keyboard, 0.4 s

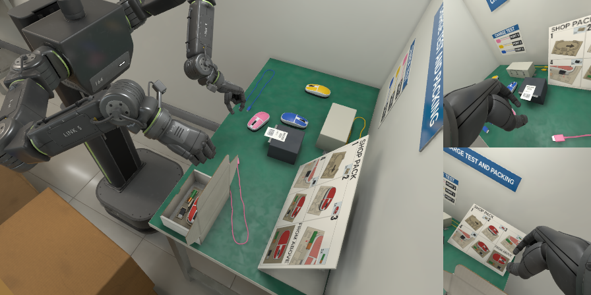R -42 482 370, 30 94 13, 86 -21 -46, 9, tips 13 24 105, 13 55 106, 5 37 62, -8 34 55, -18 33 50. L 45 656 690, 16 95 -28, -91 3 -40, 9, tips 12 -24 105, 13 -54 105, 5 -37 63, -8 -34 55, -18 -33 50. Base. Camera 1676, -1 78 62, 100 1 0

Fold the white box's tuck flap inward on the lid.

R> f11 x1 L> f11
